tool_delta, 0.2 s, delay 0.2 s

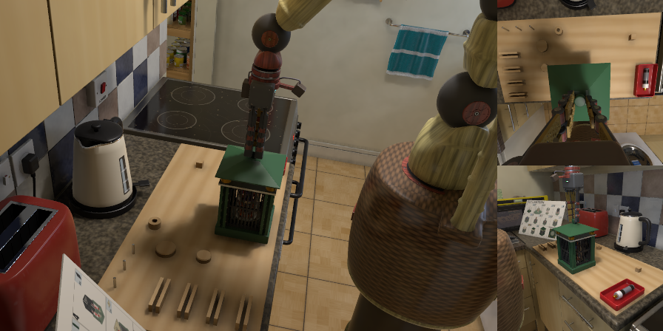R 78 575 987, -1 100 0, 17 0 99, 24. Camera 1738, 6 54 84, 99 -11 0

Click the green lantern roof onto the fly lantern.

R498501500500500500522
